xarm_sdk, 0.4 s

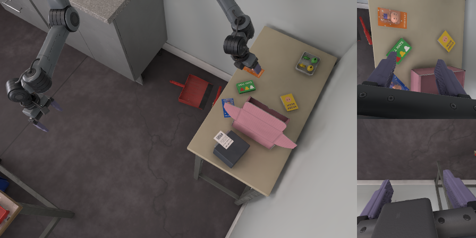R 538 -338 967, 16 16 -98, -89 45 -7, 94. L 364 531 986, -7 48 -87, 71 64 30, 69. Base. Camera 1009 213 2040, -37 -1 -93, 6 100 -4
right.set_servo_cartesian([538.3, -337.5, 966.9, -176.0, 12.2, -115.8])
right.set_gripper_position(850)
left.set_servo_cartesian([364.0, 531.2, 985.8, 161.0, -22.5, 139.6])
left.set_gripper_position(624)
base.move(0.0, 0.0, 0.0)

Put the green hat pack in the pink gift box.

right.set_servo_cartesian([538.2, -337.5, 966.8, -176.0, 12.2, -115.8])
left.set_servo_cartesian([357.2, 553.2, 952.8, 174.3, -33.8, 110.3])
